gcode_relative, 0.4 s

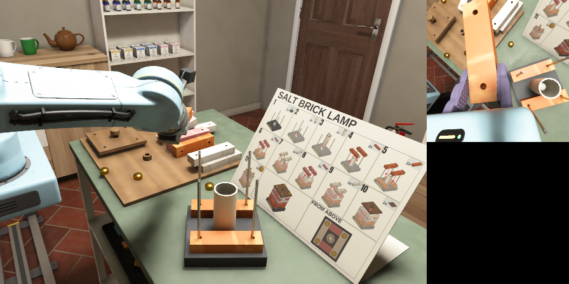R 418 -288 247, 53 57 -63, 73 -68 1, 40. Base. Camera 119 -842 544, 51 73 -46, 83 -56 2

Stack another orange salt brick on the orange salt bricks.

G91 G1 X-31.8 Y-63.2 Z0.8 A0.2 B-0.2 C8.5 S29.9
